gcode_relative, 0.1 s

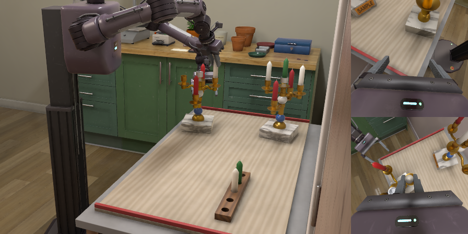R 549 132 327, 30 41 -86, 80 -60 0, 20. L 502 380 108, 10 -68 -73, -99 -14 -1, 110. Base. Camera 537 -1679 729, -8 94 -34, 100 9 1

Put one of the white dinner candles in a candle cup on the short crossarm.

T1 G91 G1 X0.9 Y-0.5 Z-3.0 A0.0 B0.0 C0.0 S11.7
